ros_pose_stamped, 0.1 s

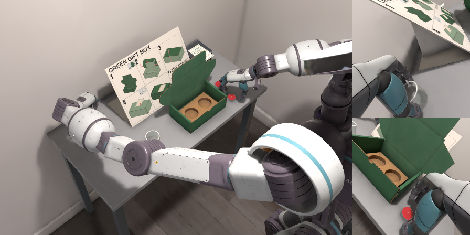R 570 -274 847, 3 1 -100, 95 31 3, 64, tips 21 16 153, 30 100 155, 6 101 154. L 928 296 845, 17 -10 -98, -50 85 -17, 55, tips 21 -18 153, 30 -93 154, 6 -93 154. Camera -141 754 2224, 45 -42 -79, -68 -74 0
right_pose: {position: {x: 0.5704, y: -0.2740, z: 0.8474}, orientation: {x: 0.585, y: 0.811, z: 0.013, w: 0.009}}
right_gripper: {position: 0.0643}
right_thumb: {thumb_x: 0.0214, thumb_y: 0.0157, thumb_z: 0.1532}
right_index: {index_x: 0.0297, index_y: 0.1002, index_z: 0.1546}
right_middle: {middle_x: 0.0059, middle_y: 0.1006, middle_z: 0.1545}
left_pose: {position: {x: 0.9283, y: 0.2963, z: 0.8453}, orientation: {x: -0.264, y: 0.960, z: -0.069, w: 0.067}}
left_gripper: {position: 0.0550}
left_thumb: {thumb_x: 0.0214, thumb_y: -0.0179, thumb_z: 0.1533}
left_index: {index_x: 0.0303, index_y: -0.0934, index_z: 0.1543}
left_middle: {middle_x: 0.0055, middle_y: -0.0934, middle_z: 0.1543}

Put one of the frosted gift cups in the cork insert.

right_pose: {position: {x: 0.5708, y: -0.2739, z: 0.8475}, orientation: {x: 0.585, y: 0.811, z: 0.013, w: 0.009}}
right_gripper: {position: 0.0642}
right_thumb: {thumb_x: 0.0216, thumb_y: 0.0163, thumb_z: 0.1534}
right_index: {index_x: 0.0297, index_y: 0.0999, index_z: 0.1545}
right_middle: {middle_x: 0.0058, middle_y: 0.1000, middle_z: 0.1540}
left_pose: {position: {x: 0.9284, y: 0.2962, z: 0.8673}, orientation: {x: -0.268, y: 0.958, z: -0.072, w: 0.070}}
left_gripper: {position: 0.0406}
left_thumb: {thumb_x: 0.0225, thumb_y: -0.0318, thumb_z: 0.1521}
left_index: {index_x: 0.0300, index_y: -0.0842, index_z: 0.1531}
left_middle: {middle_x: 0.0057, middle_y: -0.0879, middle_z: 0.1532}
